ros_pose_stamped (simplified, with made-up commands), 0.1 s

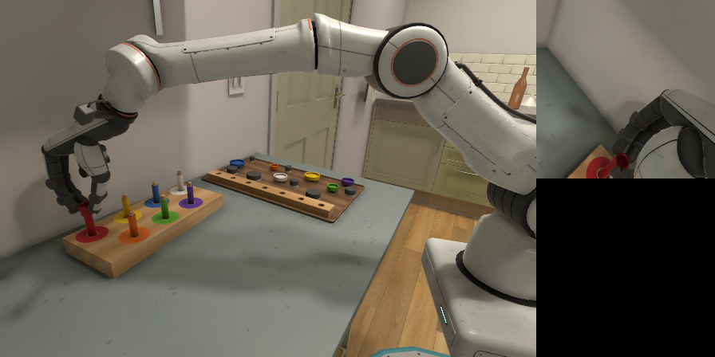R 881 185 965, 3 0 -100, 100 5 4, 15, tips 22 49 176, 34 86 178, 9 85 177, -14 61 79, -31 59 72. Base. Camera 405 593 1248, 24 -89 -39, -96 -27 3
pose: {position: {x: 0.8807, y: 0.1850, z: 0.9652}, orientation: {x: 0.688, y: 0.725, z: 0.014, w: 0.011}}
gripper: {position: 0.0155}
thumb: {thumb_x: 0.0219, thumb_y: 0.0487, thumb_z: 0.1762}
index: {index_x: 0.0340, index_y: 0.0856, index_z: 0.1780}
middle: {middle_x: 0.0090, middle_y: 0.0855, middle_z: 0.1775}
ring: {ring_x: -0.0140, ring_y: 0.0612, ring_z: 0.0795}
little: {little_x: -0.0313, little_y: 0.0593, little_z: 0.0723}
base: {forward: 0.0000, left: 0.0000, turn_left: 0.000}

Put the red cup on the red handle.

pose: {position: {x: 0.8797, y: 0.1849, z: 0.9649}, orientation: {x: 0.689, y: 0.725, z: 0.013, w: 0.010}}
gripper: {position: 0.0018}
thumb: {thumb_x: 0.0209, thumb_y: 0.0487, thumb_z: 0.1762}
index: {index_x: 0.0340, index_y: 0.0846, index_z: 0.1780}
middle: {middle_x: 0.0090, middle_y: 0.0845, middle_z: 0.1775}
ring: {ring_x: -0.0142, ring_y: 0.0615, ring_z: 0.0791}
little: {little_x: -0.0308, little_y: 0.0593, little_z: 0.0724}
